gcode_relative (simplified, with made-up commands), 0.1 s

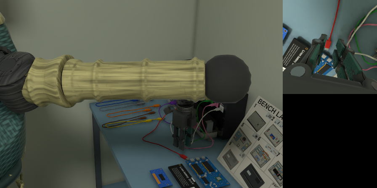R 603 -462 67, 0 -1 -100, 97 -24 0, 26. Base. Camera -471 -927 862, 76 47 -45, 53 -85 2

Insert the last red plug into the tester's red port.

G91 G1 X-0.5 Y0.8 Z-13.2
